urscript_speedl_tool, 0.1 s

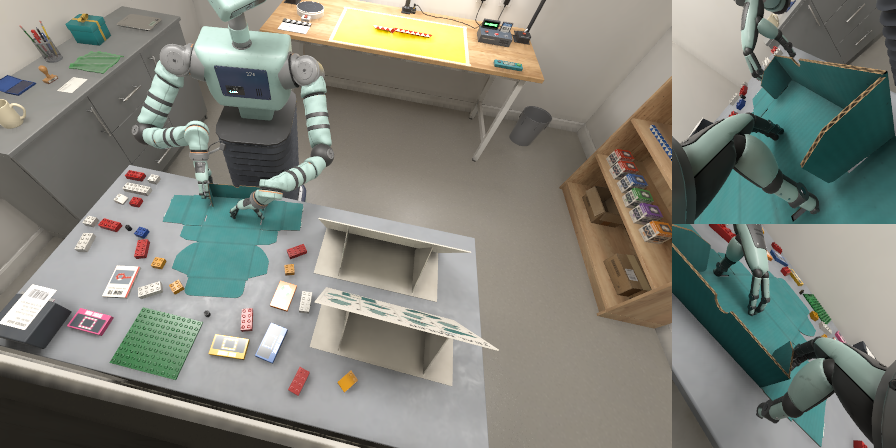R -418 896 763, 0 100 0, 4 0 -100, 58, tips 13 4 105, 17 74 106, 3 75 105. L -261 929 667, -4 100 -1, 100 4 -3, 81, tips 12 11 103, 18 -90 104, 4 -90 105. Base. Camera 1741, 6 82 57, 100 -7 0

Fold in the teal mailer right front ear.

speedl(in_tool([0.005, -0.002, -0.003, -0.01, 0.00, 0.05]), a=5) # right
rq_move(69) # right
set_thumb([0.000, 0.000, 0.000]) # right
set_index([0.000, 0.000, 0.000]) # right
set_middle([0.000, 0.000, 0.000]) # right
speedl(in_tool([0.000, 0.000, 0.000, 0.00, 0.00, 0.00]), a=5) # left
rq_move(0) # left
set_thumb([0.000, 0.000, 0.000]) # left
set_index([0.000, 0.000, 0.000]) # left
set_middle([0.000, 0.000, 0.000]) # left
set_base([0.000, 0.000, 0.00])
